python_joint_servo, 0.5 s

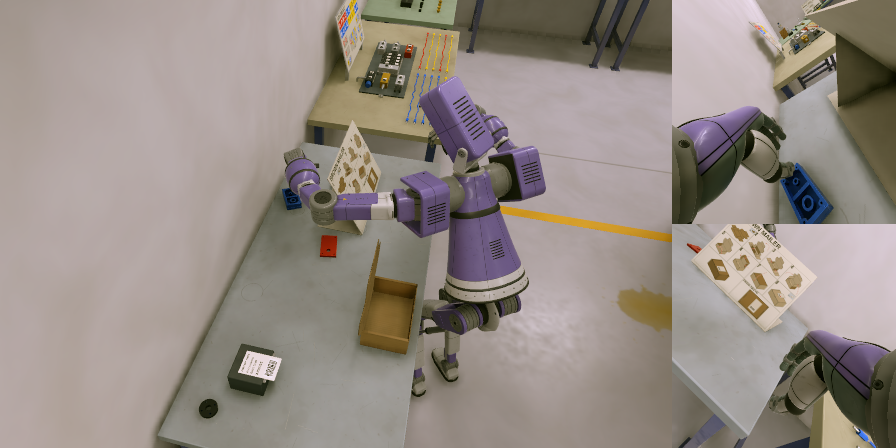R joints 78 44 -28 72 90 -78 -58, 601 -265 897, 12 13 -98, 41 89 17, 43, tips 15 18 124, 21 76 125, 4 76 125, -13 76 122. L joints 104 70 -73 78 99 -48 -24, 605 412 933, 12 -2 -99, -90 41 -12, 36, tips 15 -34 124, 21 -91 126, 4 -79 125, -13 -98 122. Torso joints 384. Base. Camera -872 931 2202, 64 -30 -71, -40 -91 2
right.servo_j([1.364, 0.771, -0.491, 1.263, 1.573, -1.360, -1.009])
right.gripper.move(0.043)
right.move_thumb(0.015, 0.018, 0.124)
right.move_index(0.021, 0.076, 0.125)
right.move_middle(0.004, 0.076, 0.125)
right.move_ring(-0.013, 0.076, 0.122)
left.servo_j([1.807, 1.226, -1.281, 1.355, 1.728, -0.841, -0.417])
left.gripper.move(0.036)
left.move_thumb(0.015, -0.034, 0.124)
left.move_index(0.021, -0.091, 0.126)
left.move_middle(0.004, -0.079, 0.125)
left.move_ring(-0.013, -0.098, 0.122)
torso.move(0.384)
base.move(0.000, 0.000, 0.000)

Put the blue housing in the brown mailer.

right.gripper.move(0.042)
right.move_ring(-0.013, 0.077, 0.122)
left.servo_j([1.806, 1.226, -1.280, 1.356, 1.728, -0.841, -0.416])
left.gripper.move(0.023)
left.move_thumb(0.015, -0.038, 0.125)
left.move_index(0.021, -0.083, 0.126)
left.move_middle(0.004, -0.069, 0.125)
left.move_ring(-0.013, -0.090, 0.122)
